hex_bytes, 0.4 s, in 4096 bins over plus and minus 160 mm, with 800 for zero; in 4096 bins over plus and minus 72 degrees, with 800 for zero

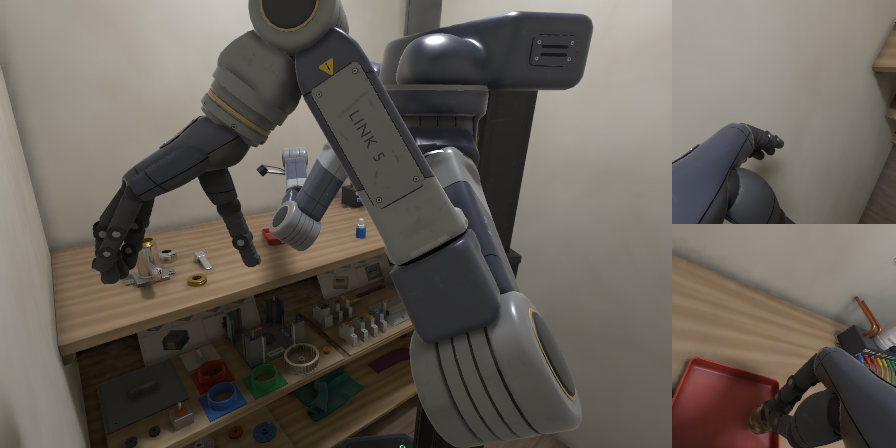R -133 385 1209, 2 100 5, -5 -5 100, 1, tips 15 36 124, 23 48 125, 5 56 125, -10 43 56, -22 42 51. L -141 154 333, 0 100 0, 99 0 12, 96, tips 15 12 123, 21 -106 124, 4 -106 125, -13 -107 122, -28 -104 102. Base. Camera 480, 0 33 94, 100 -1 0

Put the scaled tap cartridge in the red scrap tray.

8087F0944800800800FFF800800800800800800800800800800800800800800800800800800800800800000800800800800800800800800800800800800800800800800800800
